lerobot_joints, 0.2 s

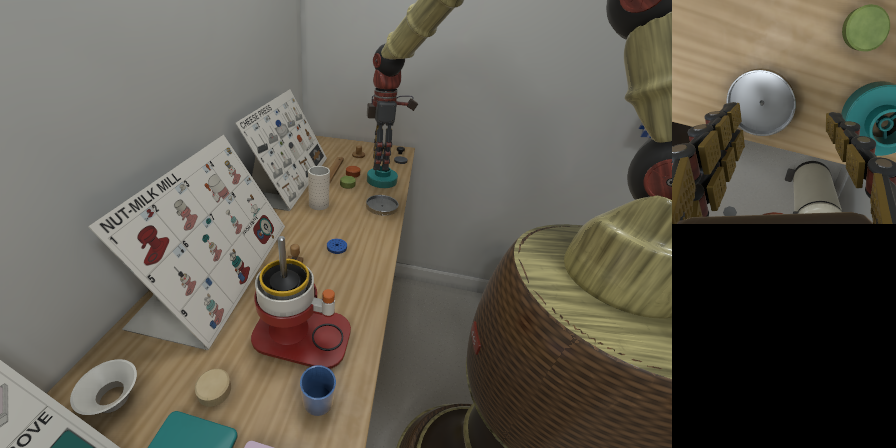R joints 52 33 23 75 0 49 -66, 446 -524 153, -1 2 -100, 24 -97 -2, 76. Torso joints 273. Base. Camera 412 451 574, 13 -81 -57, -98 -18 3
{"j1.pos": 51.8, "j2.pos": 33.4, "j3.pos": 23.3, "j4.pos": 75.1, "j5.pos": 0.3, "j6.pos": 49.1, "j7.pos": -65.8, "grip.pos": 57, "t1.pos": 272.9, "forward.pos": 0.0, "left.pos": 0.0, "turn_left.pos": 0.0}

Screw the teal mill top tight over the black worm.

{"j1.pos": 54.9, "j2.pos": 39.4, "j3.pos": 21.6, "j4.pos": 68.9, "j5.pos": 0.0, "j6.pos": 50.2, "j7.pos": -69.5, "grip.pos": 57, "t1.pos": 272.9, "forward.pos": 0.0, "left.pos": 0.0, "turn_left.pos": 0.0}
